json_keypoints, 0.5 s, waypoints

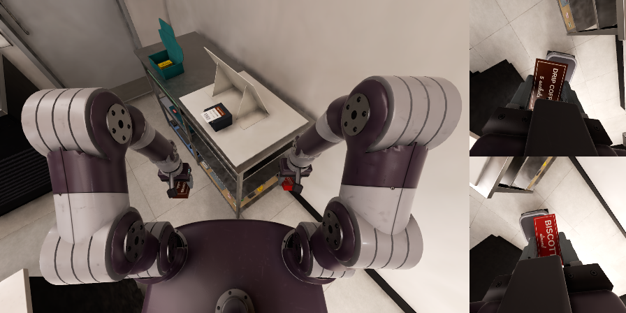R 313 -196 161, 3 -1 -100, 0 -100 1, 44. L 304 203 141, 2 0 -100, 0 -100 0, 57. Base. Head 0 57. Camera 10 3 785, 55 0 -84, 0 -100 0
{"right": {"points": [309.6, -195.6, 280.6, 313.1, -164.4, 160.4, 313.3, -228.5, 160.9]}, "left": {"points": [302.0, 203.0, 261.0, 303.7, 164.1, 141.2, 304.0, 241.2, 140.9]}, "base": [0.0, 0.0, 0.000], "head": [0.001, 0.994]}

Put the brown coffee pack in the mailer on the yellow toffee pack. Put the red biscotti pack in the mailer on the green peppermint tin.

{"right": {"points": [310.3, -197.6, 280.2, 313.6, -167.5, 160.1, 313.8, -229.0, 160.4]}, "left": {"points": [302.6, 200.8, 261.4, 304.2, 163.5, 141.4, 304.5, 238.1, 141.4]}, "base": [10.8, 24.2, -0.017]}
